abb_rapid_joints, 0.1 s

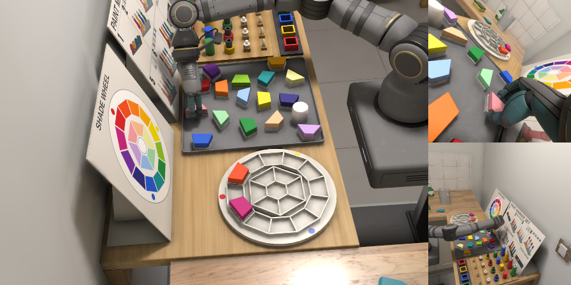R joints 45 74 81 61 -36 81 -78, 559 0 26, 0 0 -100, -1 100 0, 23, tips 13 22 104, 17 57 105, 4 58 105. Torso joints 539. Base. Camera 468 880 865, 5 -67 -74, -100 2 -8
MoveAbsJ [44.6,74.5,80.8,60.6,-36.1,81.4,-78.4], vmax, fine, tool0;
g_MoveTo 23.0;
Set_thumb [13.0,21.7,104.0];
Set_index [17.3,57.0,105.0];
Set_middle [3.5,57.6,104.7];
Set_torso [538.6];
Set_base [0.0,0.0,0.0];

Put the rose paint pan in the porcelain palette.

MoveAbsJ [43.3,71.1,82.2,57.5,-34.2,85.3,-77.1], vmax, fine, tool0;
g_MoveTo 7.8;
Set_thumb [16.1,50.3,92.3];
Set_index [17.3,37.0,98.0];
Set_middle [3.7,46.7,100.9];
